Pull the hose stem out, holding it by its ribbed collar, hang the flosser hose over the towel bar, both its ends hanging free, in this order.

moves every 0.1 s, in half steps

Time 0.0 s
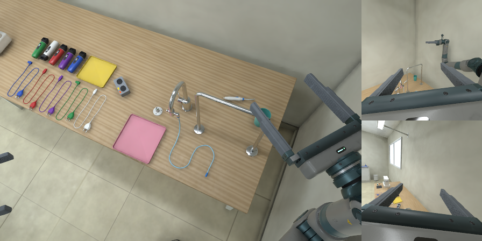C567 R540622314454507589589502546128e574701243 L384641272594507534535481408128e292705209

R498498496500500500460 L498498496
R494502498500500500460
R486508503501498498460
R470522511502498497460
R452540521501496496460
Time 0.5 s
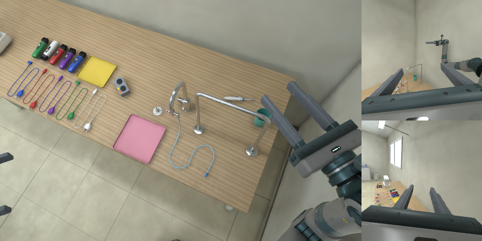C567 R538624315454507588589501546046e573702243 L384641272594507534535481408128e292705208

R434562530502496494474
R419580537500494493500
R411596541498494492500
R411606541497496491500e443580502
R415614539497496491500e438582499
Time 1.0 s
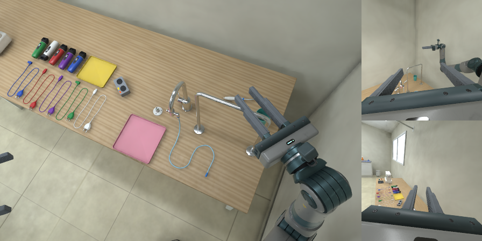C567 R523642323452511587587497549030e565714244 L383641272594507534535481408128e292705208

R419618537494498491500
R426624534491498492500
R430628532488500492500
R438632530487502494500
R443636527486502493500
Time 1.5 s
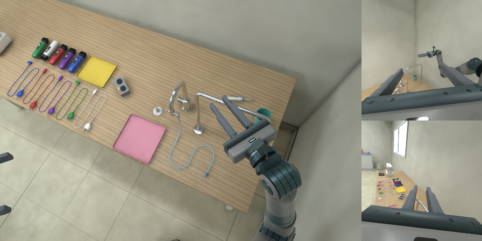C567 R509667331452519586587495550030e555730241 L383641272594507534535481408128e292705208

R447638524483504493500
R450640524483504493500e449562468
R450640524483504493500e447560468
R453640523483504493500e445558467
R453640523483506493500
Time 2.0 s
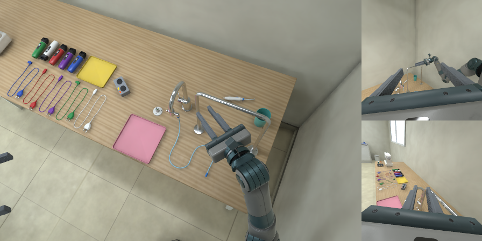C567 R499695336455530584588497548030e545743234 L383641272594507534535481408128e292705208

R453640523483506493500
R453642523481506492500
R453640523483504493500
R454642522483504493500
R454640522483504493500
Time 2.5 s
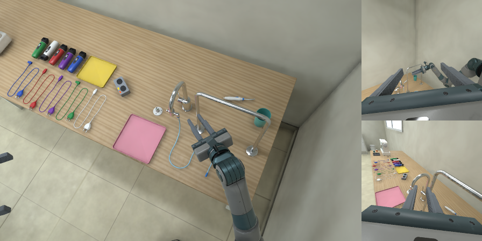C567 R489723342460542581589498545030e535751228 L383641272594507534535481408128e292705208

R454642522483506493500
R453640523483506493500e436532488
R455632520483506493500
R459618518485504494500
R468594515486504495500
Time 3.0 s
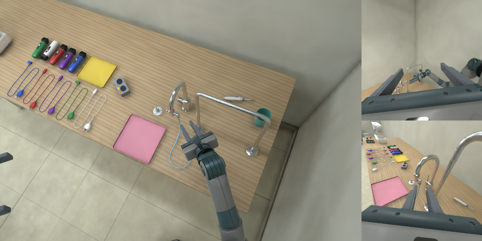C567 R481749346464553577591500542030e524758224 L383641272594507534535481408128e292705208

R477568509
R487542505
hold
R498508499498500499500
hold
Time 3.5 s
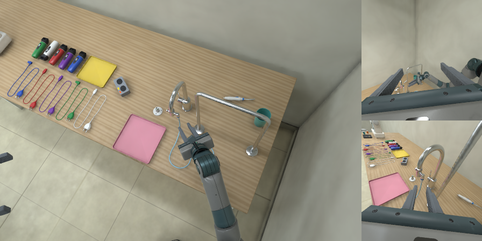C567 R478757347466556576591500541030e521759224 L383641272594507534535481408128e292705208

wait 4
R502496497
hold
R502496497
hold
hold
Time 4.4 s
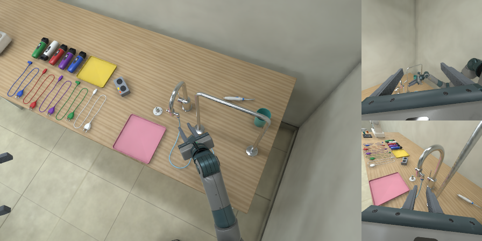C567 R478756347466556575591500541030e521759224 L383641272594507534535481408128e292705208

R498500503
R495506511
R488514525
R481524538
R474532552
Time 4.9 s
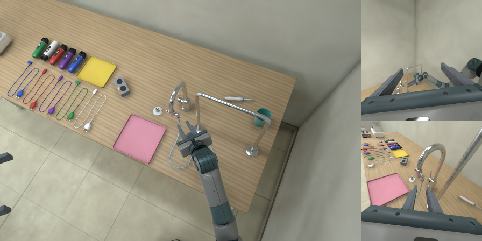C567 R476759352466556575591500542030e519758226 L383641272594507534535481408128e292705208

R470538557
R470536557
R475532551
R480522540 L502498497
R486516527
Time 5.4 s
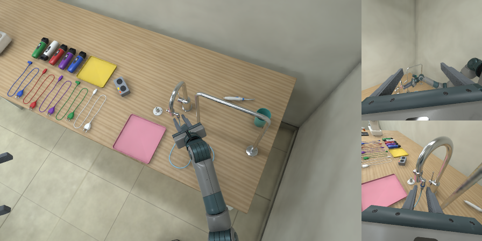C567 R471766362466556575591500542030e513757233 L383641272594507534535481408128e292705208

hold
R498502506
hold
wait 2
R501500498500500500470
R501502498
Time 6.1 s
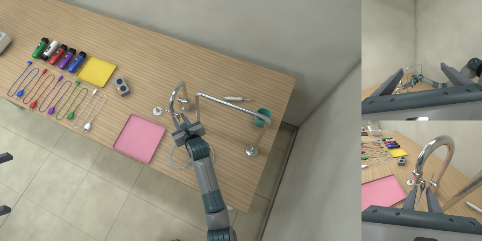C567 R470767364466556575591500542030e512756234 L383641272594507534535481408128e292705208

hold
hold
R501506498
R501514498
R501524498
R501538498
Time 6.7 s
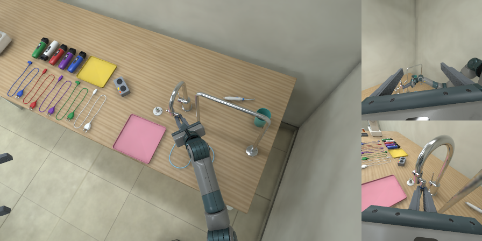C567 R470767364465555576591500541010e512756234 L383641272594507534535482408128e292705208

R502550497
R502558497e486508488
R506546495499502502500e491510484
R510544485498502503500e496510481
R527548468497504508500
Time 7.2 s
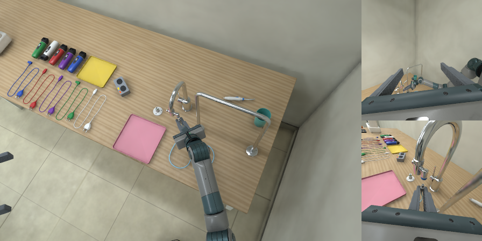C567 R471777363466556575591501541010e511758231 L383641272594507534535481408128e292705209

R544552453494504513500
R559556441490506515500
R567558434489508517500
R569558431488508518500
R567556430489508517500
